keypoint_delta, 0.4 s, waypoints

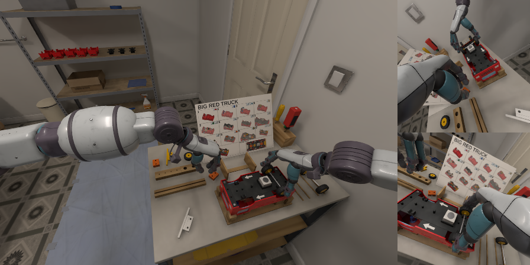R 298 534 356, -17 99 -3, -26 -2 97, 114, tips 20 -11 152, 34 126 155, 9 122 155. L 27 507 374, 0 100 0, -96 0 -28, 13, tips 21 -41 153, 34 -75 154, 9 -75 154. Base. Camera 663, 0 66 76, 100 0 0

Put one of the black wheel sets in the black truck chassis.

R500505500496501515503501486t502529504i499489503m500489500 L500500500496500499504500501t500500500i500500500m500500500 B500500500
